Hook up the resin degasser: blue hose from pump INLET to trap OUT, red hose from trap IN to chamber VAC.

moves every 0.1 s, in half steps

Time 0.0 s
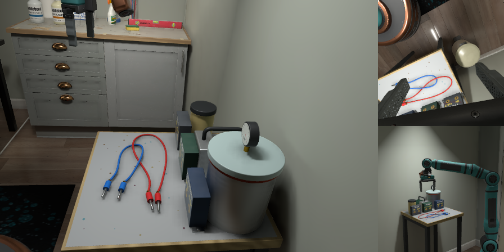C530 R423552459500600500509500600110

R497500502500500500460
R502504499499502498460
R505512492499506496460
R514526477499514491460
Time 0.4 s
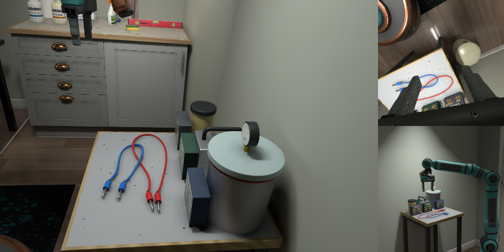C530 R424553458501600500511500599058

R523540461497524485465
R532552446496532479500
R536562438494538476500
R540566433491540475500
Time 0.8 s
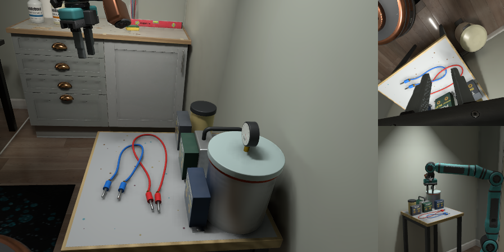C530 R430562448512599496530500596034

R541568431490540473500
R542568429488540474500
R541568431486540475500
R541568431485540477500
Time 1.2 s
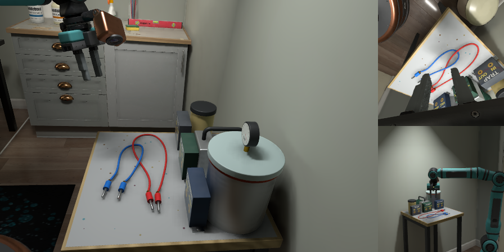C530 R437573436525596486552500586034

R542568432483540478500
R541568431481540479500
R541568431481540479500
R541568431481540482500
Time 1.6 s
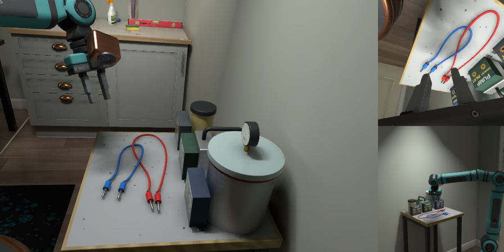C530 R445585424531590469571500571034

R541568431479540483500
R542568432477542484500
R543568431476542485500
R542568432476542485500
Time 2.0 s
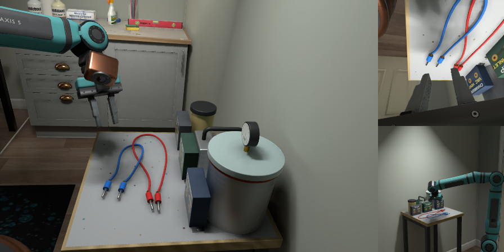C530 R452597411529582451586500551034

R541568431475540488500
R541566431475540490500
R541566431473540491500
R538562437476538492500
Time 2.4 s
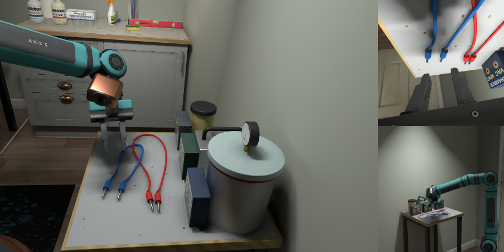C530 R460608399520572434596500529034

R533556445477534494500
R525542458483526497500
R517528472487518499500
R509516485
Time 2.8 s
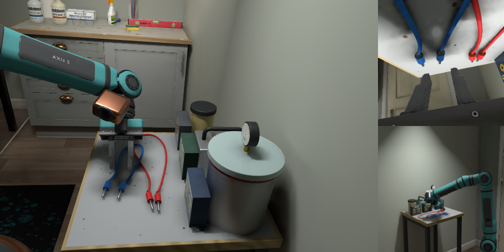C530 R464616392511565425599500515034

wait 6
R498500504
hold
hold
hold
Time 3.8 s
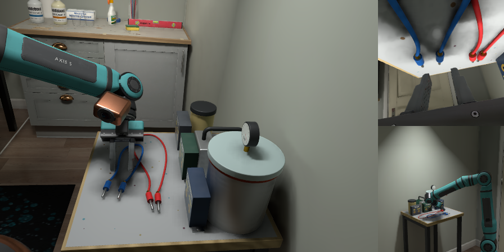C530 R465616391511565424599500514034

R501508497
R501516490
R505530482499498498500
R505538478499496498500
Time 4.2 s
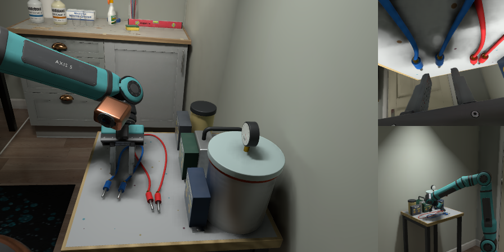C530 R465619389511564424599500515034

R504542481
R501538487
R499528496
R498520501
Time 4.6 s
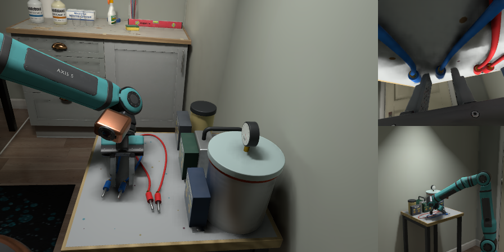C530 R466625387512564424599500516034

R498510501
hold
R498500501
hold
hold
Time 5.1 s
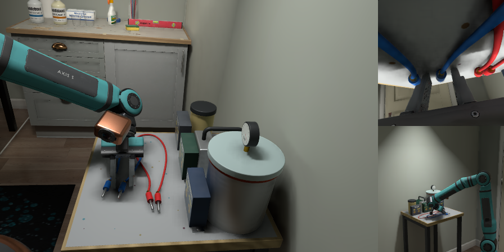C530 R466626387512564424599500516034

R499500503500500500466
hold
hold
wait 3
R497496502
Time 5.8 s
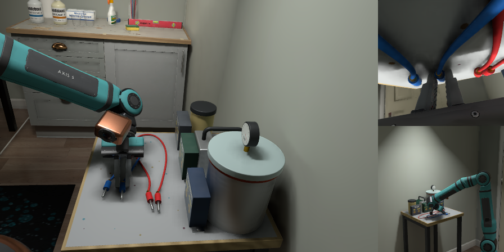C530 R466626387512564424599500516014

R497490502500498500500
R499476506500494500500
R502460511500488500500
R506446520500480500500
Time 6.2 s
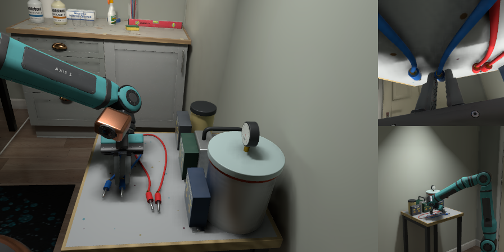C530 R466623387514564425598500519014

R508440531499472498500
R512442540499464498500
R513448546499460498500
R517456551500456500500
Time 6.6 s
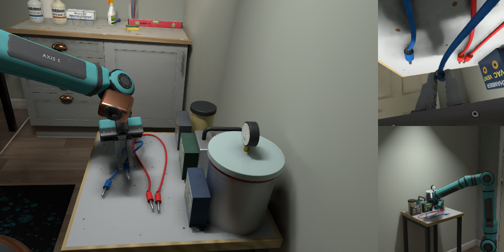C530 R468613393528564429593500537014

R518466553500454500500
R519474555500452500500
R517482556500452500500
R518488557500454500500
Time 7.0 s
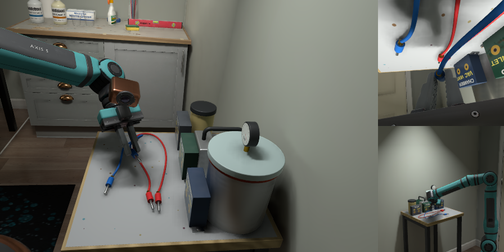C530 R471608402546564439580501561014

R518492557502454499500
R518498557502454499500
R517502558502454499500
R517508558500454500500
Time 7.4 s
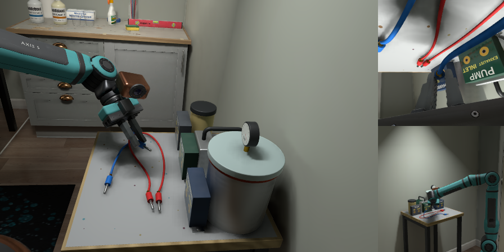C530 R475607411561564453560500580014

R517512558500454500500
R517516558500452500500
R517518558502452499500
R517520558502452499500
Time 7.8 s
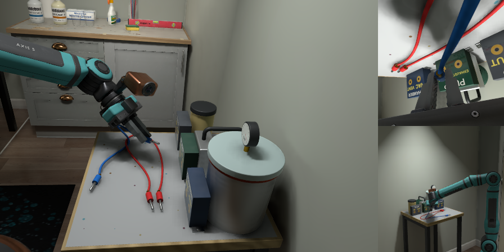C530 R478609421571564472536501593014

R518524560503454501500
R518528560501454502500
R522530562500454500500
R523532561500458500500
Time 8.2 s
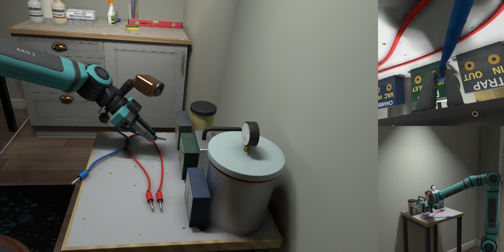C530 R481614431576565492510501600014

R524532558502462499500
R521528551502470499500
R518522538500478500500
R511514524500488500500
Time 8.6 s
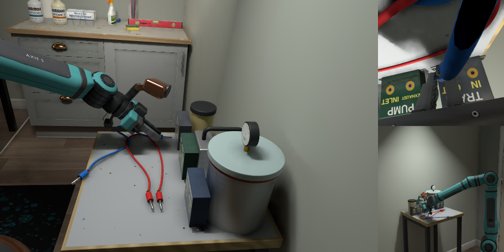C530 R485619440576565507490501600014

R506508513
hold
hold
R498500501
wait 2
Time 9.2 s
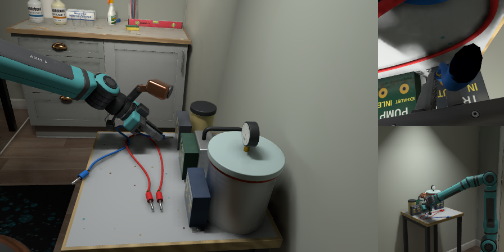C530 R486619442576565509488500599014

R504500502500498500500
R509500503500496500500
R515500505
R518500505
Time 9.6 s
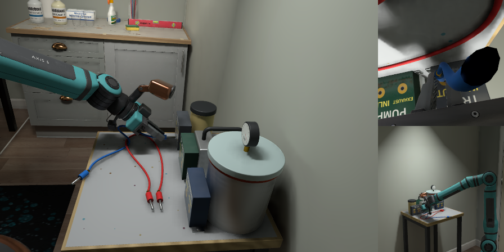C530 R488619442575565510486500599014

R518500505
R519500504
R520500506
R522500505
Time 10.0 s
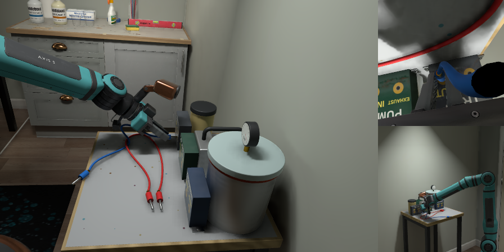C530 R491619442575565510486500599014

R522500505
R525500505
R530502506
R529502507
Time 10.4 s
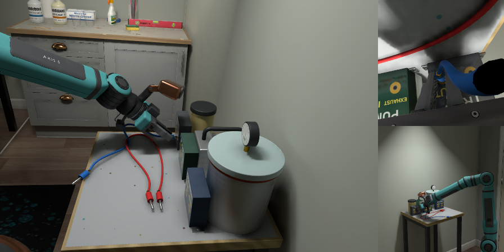C530 R494619443574566510487500599014

R530502506
R534502509
R539502508
R536502508
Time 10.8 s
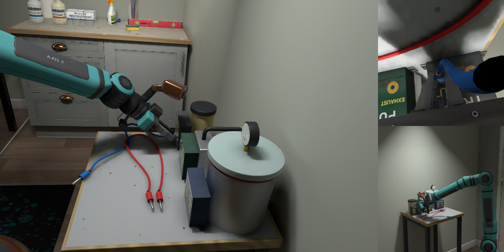C530 R496619443574567510487500599014

R530502506
R522500505
R515500505
R508500505
R499500503
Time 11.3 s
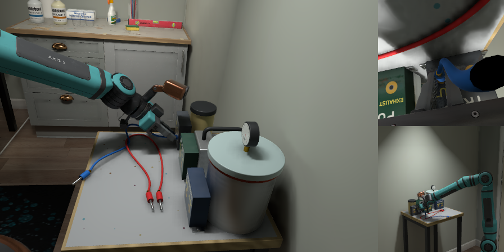C530 R496619443574566510487500599014

R496500501
R496500501
R496500501
hold
hold
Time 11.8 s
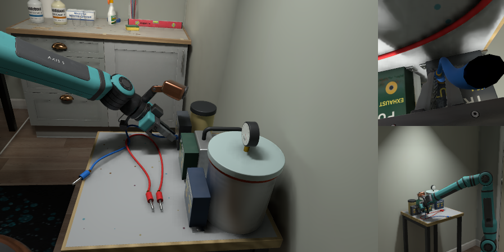C530 R496619443575565511486500599014

R498500501499500498520
R498498501
R491488501
R482478498501504497500
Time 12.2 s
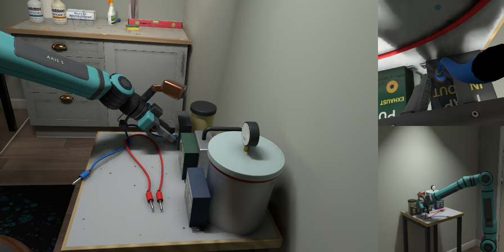C530 R496619443575565510486500599034

R465458490501514497500
R454444480500526500500
R446440473500536500500
R448448467498542501500
